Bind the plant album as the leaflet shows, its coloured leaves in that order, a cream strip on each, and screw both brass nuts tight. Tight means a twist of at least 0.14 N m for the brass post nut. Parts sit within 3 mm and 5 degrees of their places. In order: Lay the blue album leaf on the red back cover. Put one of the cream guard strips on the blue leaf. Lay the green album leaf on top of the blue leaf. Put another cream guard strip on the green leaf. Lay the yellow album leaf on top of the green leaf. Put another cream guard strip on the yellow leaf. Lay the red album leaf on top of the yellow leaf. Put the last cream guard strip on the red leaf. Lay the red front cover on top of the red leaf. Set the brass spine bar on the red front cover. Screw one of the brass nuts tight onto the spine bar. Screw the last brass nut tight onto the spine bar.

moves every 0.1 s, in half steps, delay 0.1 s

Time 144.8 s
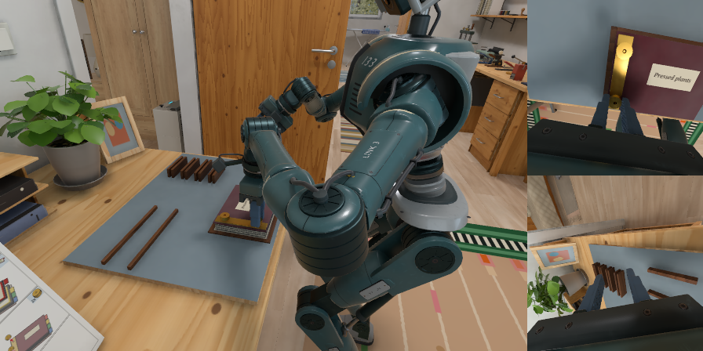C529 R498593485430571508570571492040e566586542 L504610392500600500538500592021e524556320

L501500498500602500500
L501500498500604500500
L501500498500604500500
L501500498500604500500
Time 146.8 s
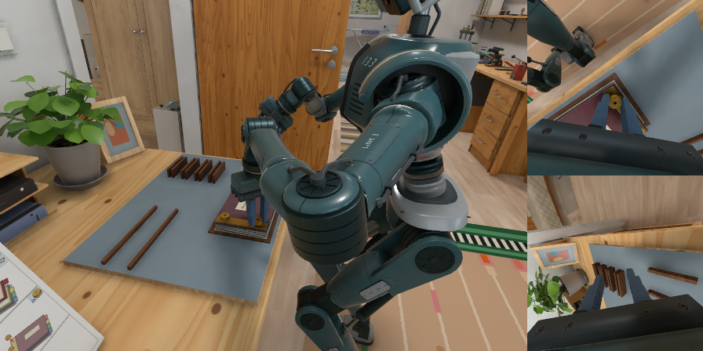C529 R498593485430571508570571492040e566586542 L504610392500600500410500456022e523551320

hold
hold
hold
L500500500500456500500
L500500500500410500500
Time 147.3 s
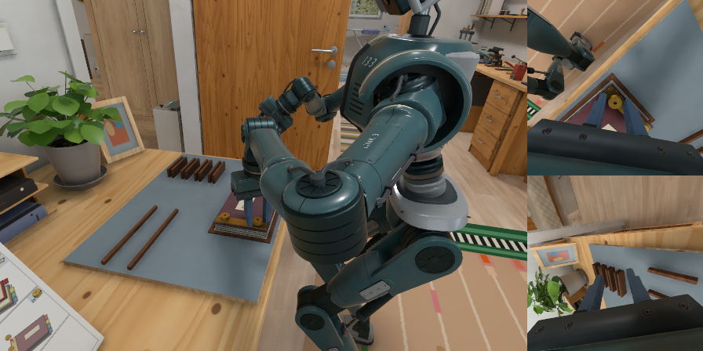C529 R498593485430571508570571492040e566586542 L504610392500600500408500462031e523551320

L500500500500396500500
L500502500500396500500
L500500500500396500500e500498500
L500500500500396500500
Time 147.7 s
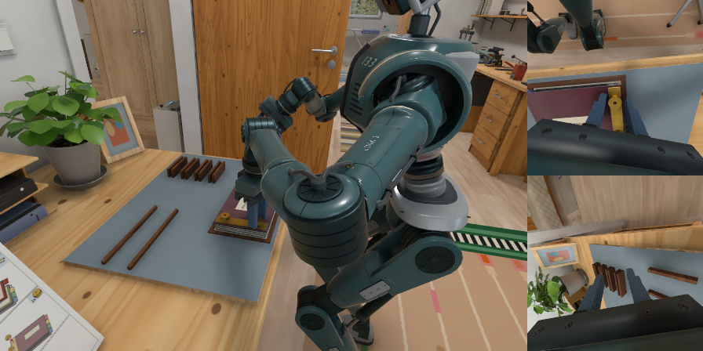C529 R498593485430571508570571492040e566586542 L504610392500600500457500410031e523553320

L500500500500394500500
L500500500501394498500
L500500500501396498500
L500500500500396500500
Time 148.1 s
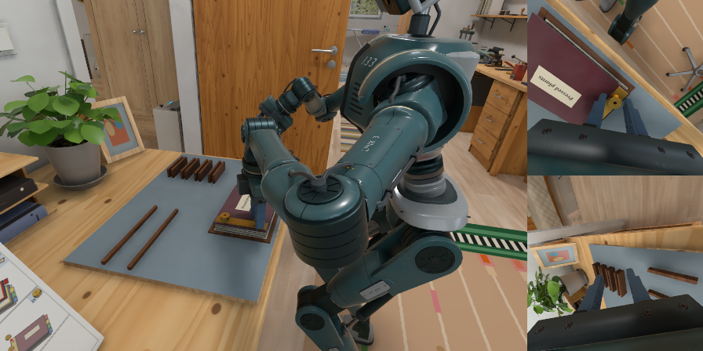C529 R498593485430571508570571492040e566586542 L504610392500600500536500407031e524553320

L500500500498396499500
L500500500498396499500
L500500500500396500500e501500498
L500500500500394500500
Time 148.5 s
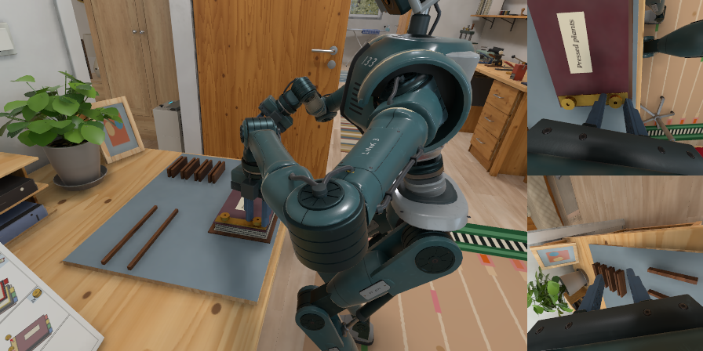C529 R498593485430571508570571492040e566586542 L504610392501600500592499460031e524555320

L500500500500394500500
L500500500500396500500
L500500500500396500500
L500500500500396500500
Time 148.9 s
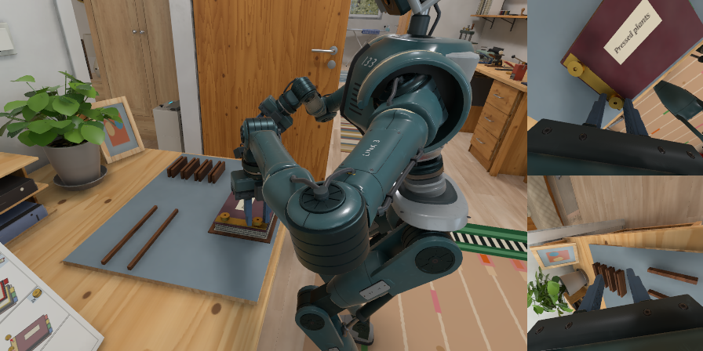C529 R498593485430571508570571492040e566586542 L504610392500600500592500539031e524555320

L500500500498396499500e498498499
L500500500498396499500
L500500500500396500500
L500500500500396500500
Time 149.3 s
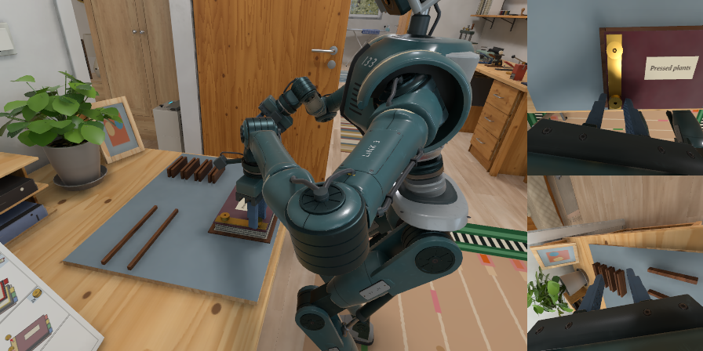C529 R498592485430571508570571492040e566586542 L504610392500600500536500593031e524556320

L500500500500394500500
L500500500500394500500
L500500500498396499500
L500500500498396499500
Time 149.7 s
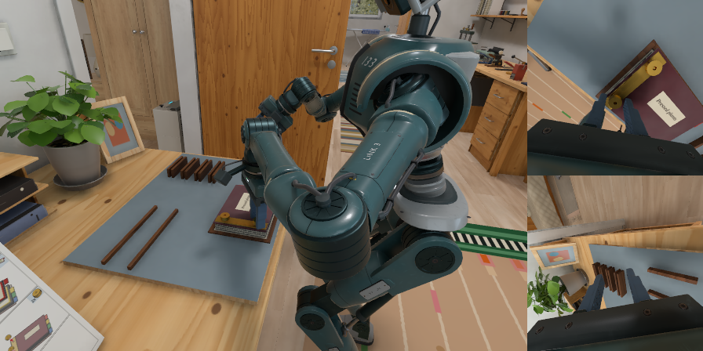C529 R498593485430571508570571492040e566586542 L504610392500600500457499590031e525557320

L500500500500396500500
L500500500500398500500
L500500500500408500500e500500500
L500500500500426500500
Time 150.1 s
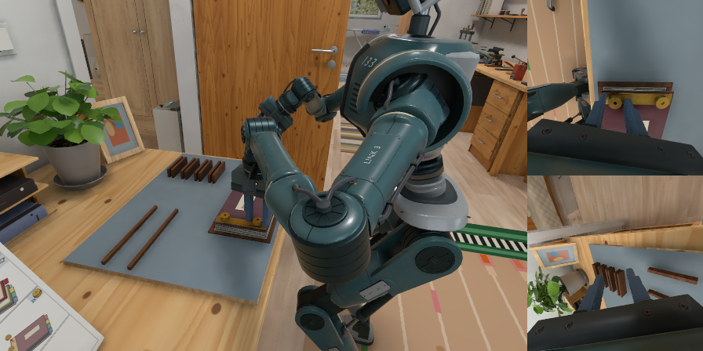C529 R498593485430571508570571492040e566586542 L504610392500600500406500533031e525559320

L500500500500458500500
L500500500500486500500
hold
L500500500500500500469
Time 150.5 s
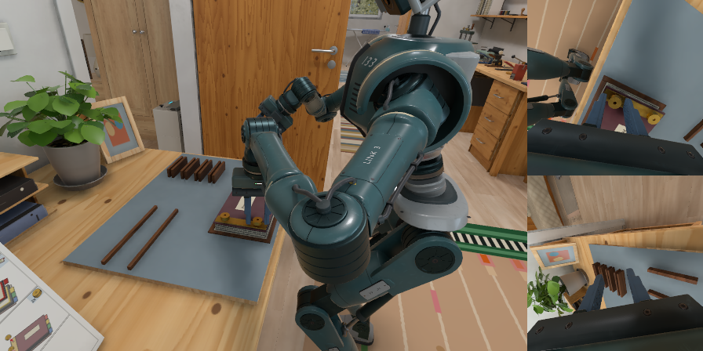C529 R498593485430571508570571492040e566586542 L504610392499600500400499498031e525559320

hold
hold
hold
hold
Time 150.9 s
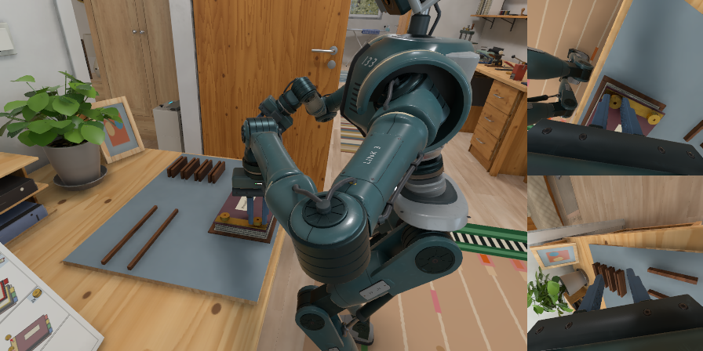C529 R498593485430571508570571492040e566586542 L504610392499600500400499498020e525559320

hold
L500500500500544500500
L500502500500590500500
L500502500500604500500
L500500500500604500500
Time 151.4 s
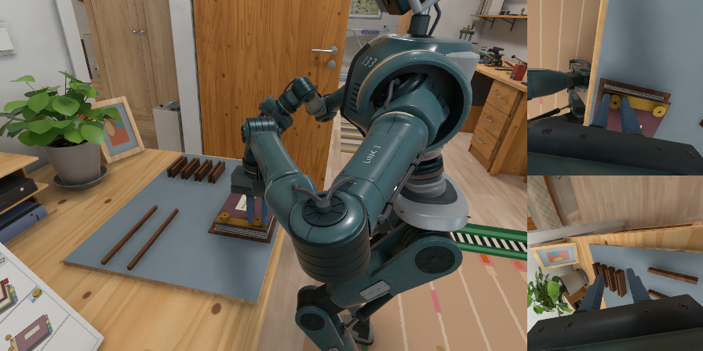C529 R498593485430571508570571492040e566586542 L504610392500600500405500531020e525559320

L500500500500604500500
L500502500500606500500
L500500500500606500500
L500500500500604500500
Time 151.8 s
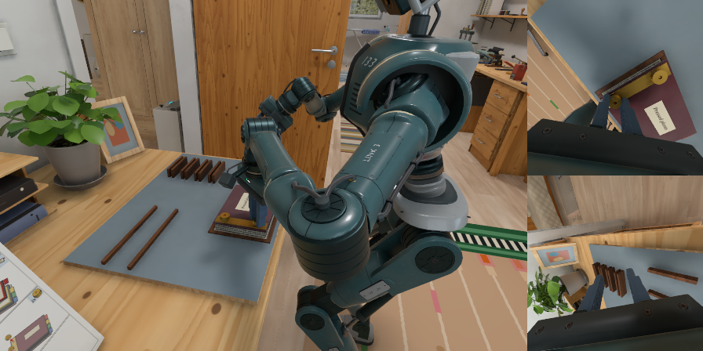C529 R498593485430571508570571492040e566586542 L504610392500600500456500590020e525558320

L500500500502604501500e497488500
L500502500502606501500
L500500500500606500500
L501500498500604500500
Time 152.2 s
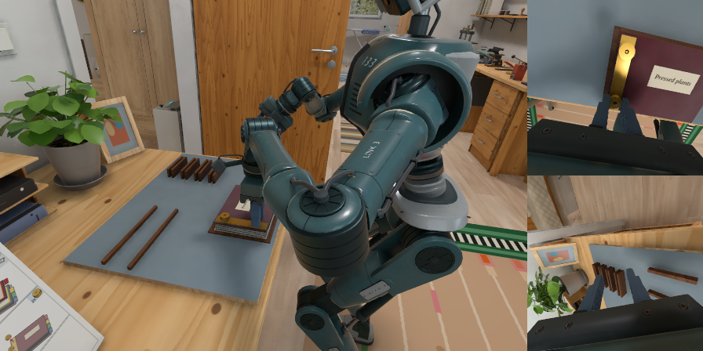C529 R498593486430571508570571492040e566586542 L504610392500600500535500594020e524556320

L501500498502604501500
L501500498500604500500
L501500498500604500500
L501500498500606500500
